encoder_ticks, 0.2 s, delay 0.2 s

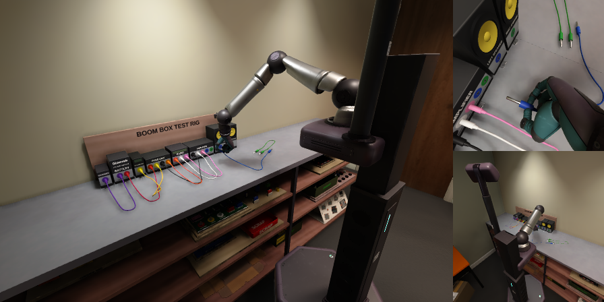R joints -5 70 38 82 103 -52 -2, 596 243 61, 34 43 -83, 0 -89 -46, 1, tips 18 35 106, 19 57 107, 7 45 62, -10 43 56, -22 42 51. Torso joints 805. Base. Camera -317 828 515, 76 -53 -38, -58 -81 -3
1986,2840,2476,2976,3225,1461,2030,1,18,35,106,19,57,107,7,45,62,-10,43,56,-22,42,51,805,0,0,2048

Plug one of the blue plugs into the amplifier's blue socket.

1962,2915,2472,2872,3225,1464,1989,0,22,62,87,25,32,86,7,45,62,-10,43,56,-21,42,51,805,0,0,2048
